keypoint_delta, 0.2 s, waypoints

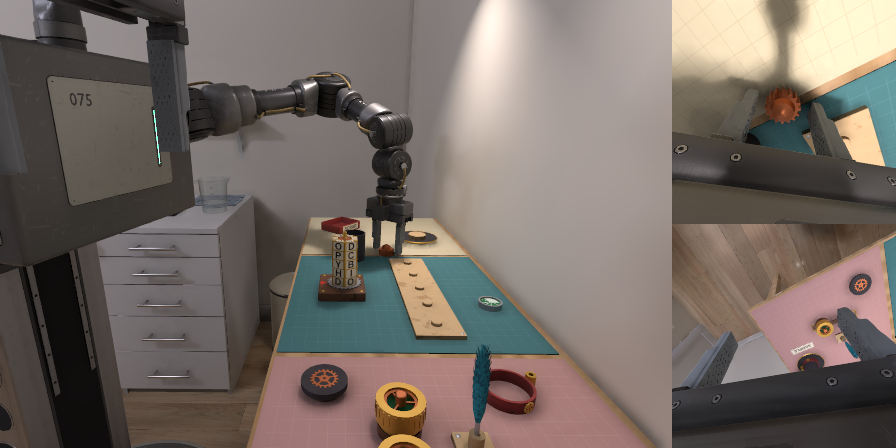R -135 14 230, 0 100 0, 25 0 97, 110. L 132 316 920, -1 100 0, 73 0 -68, 56. Base. Camera 1138, 0 27 96, 100 -1 0

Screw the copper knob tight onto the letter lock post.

R499500499 L499506499501500501501500501 B500500500
